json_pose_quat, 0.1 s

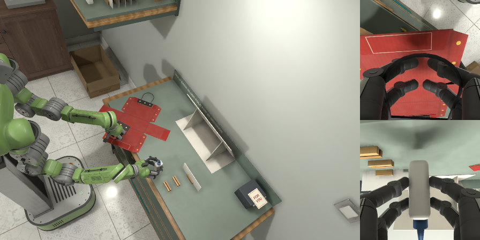R 576 -433 904, 85 -4 -52, 5 100 1, 25, tips 18 -21 146, 18 19 145, -18 21 146, -18 -20 146. L 472 -132 872, 21 17 -96, -55 83 3, 12, tips 18 18 144, 18 -10 142, -18 -10 140, -18 12 140. Base. Camera 247 -851 2108, 41 42 -81, 84 -52 15
{"right": {"position": [0.576, -0.433, 0.904], "rotation": [0.489, 0.024, 0.872, -0.009], "gripper": 0.025, "thumb": [0.018, -0.021, 0.146], "index": [0.018, 0.019, 0.145], "middle": [-0.018, 0.021, 0.146], "ring": [-0.018, -0.020, 0.146]}, "left": {"position": [0.472, -0.132, 0.872], "rotation": [0.124, -0.285, 0.949, 0.051], "gripper": 0.012, "thumb": [0.018, 0.018, 0.144], "index": [0.018, -0.010, 0.142], "middle": [-0.018, -0.010, 0.140], "ring": [-0.018, 0.012, 0.140]}, "base": [0.000, 0.000, 0.000]}

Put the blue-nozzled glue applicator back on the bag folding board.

{"right": {"gripper": 0.010, "thumb": [0.018, -0.010, 0.142], "index": [0.018, 0.003, 0.140], "middle": [-0.018, 0.003, 0.139], "ring": [-0.018, -0.003, 0.139]}, "left": {"position": [0.470, -0.135, 0.872], "rotation": [0.118, -0.283, 0.951, 0.047], "gripper": 0.000, "thumb": [0.018, 0.017, 0.145], "index": [0.018, -0.007, 0.142], "middle": [-0.018, -0.001, 0.138], "ring": [-0.018, 0.001, 0.137]}}
